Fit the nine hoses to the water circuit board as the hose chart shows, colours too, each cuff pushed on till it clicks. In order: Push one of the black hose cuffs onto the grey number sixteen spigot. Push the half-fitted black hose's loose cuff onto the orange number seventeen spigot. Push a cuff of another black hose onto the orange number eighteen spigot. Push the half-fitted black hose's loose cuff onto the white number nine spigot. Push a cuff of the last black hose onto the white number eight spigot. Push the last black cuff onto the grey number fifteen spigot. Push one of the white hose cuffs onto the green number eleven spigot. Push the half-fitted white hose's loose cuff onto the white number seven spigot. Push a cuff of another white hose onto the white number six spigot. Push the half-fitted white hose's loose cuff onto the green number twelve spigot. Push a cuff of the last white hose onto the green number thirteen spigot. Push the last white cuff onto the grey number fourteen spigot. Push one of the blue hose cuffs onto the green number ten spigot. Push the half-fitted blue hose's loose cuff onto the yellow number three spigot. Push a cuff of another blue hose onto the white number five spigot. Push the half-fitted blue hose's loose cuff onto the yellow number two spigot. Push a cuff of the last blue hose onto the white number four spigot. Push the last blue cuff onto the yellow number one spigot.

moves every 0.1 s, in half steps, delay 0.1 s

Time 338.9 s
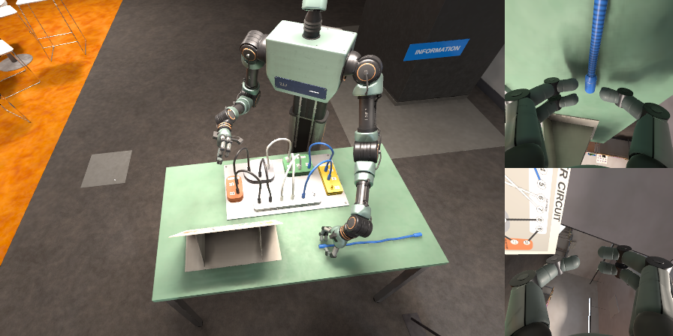C552 R464704424500501400540408499023t500480629i512519631m488520631e489728554 L568792372459591508508512401027t500523629i512479631m488479630e611717442

L499518501
L499512501
L500506503
hold
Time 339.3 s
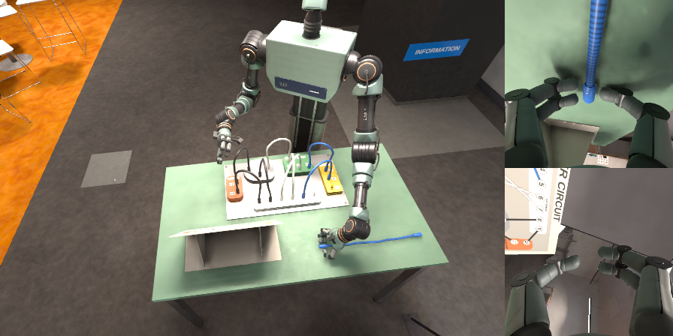C552 R464703424500501400540408499023t500480629i512519631m488520631e489728554 L567796372460591508508512401026t500522629i512479630m488479630e609717440

hold
Lt500494500i500505500m500505500
hold
hold
Lt500497500i500504500m500505500
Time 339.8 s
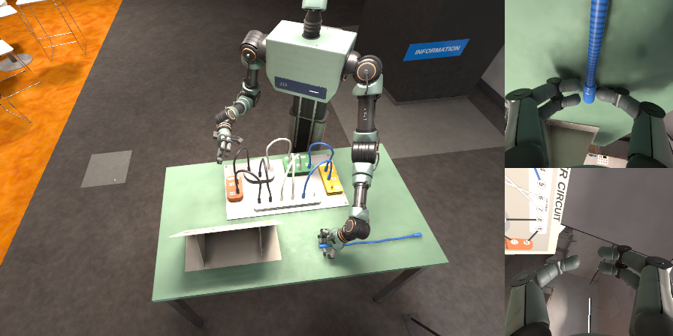C552 R464703424500501400540408499023t500480629i512519631m488520631e489728554 L567796372460591508508512401018t500518629i512482630m488483630e609717440

Li500504501m500505500
Lt500498500i500504501m500505500
Lt500502500i500499501m500505500
Lt500498499i500501500m500502499
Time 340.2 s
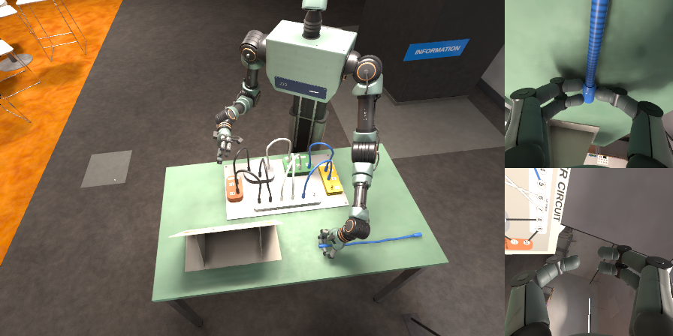C552 R464703424500501400540408499023t500480629i512519631m488520631e489728554 L567796372460591508508512401013t500516630i512485630m488487631e609717440

Lt500492495i500506497m500506496
Lt500486492i500510495m500509494
L501496501t500486491i500511494m500511493
L501486501t500487492i500511495
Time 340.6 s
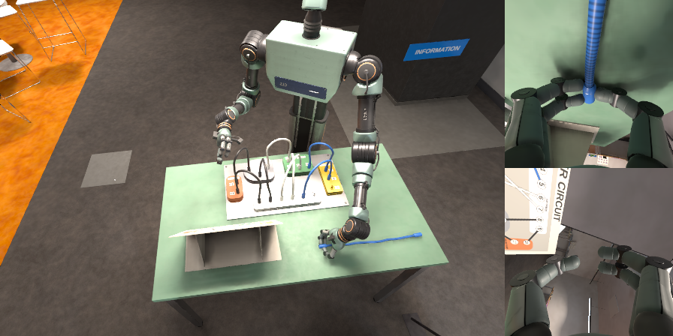C552 R464703424500501400540408499023t500480629i512519631m488520631e489728554 L567796372460591508508512401011t500515629i512486629m488487630e608717440

L504472501t500488493i500509496m500511494
L507456501t500489494i500507497m500509495
L508450500
L507454501
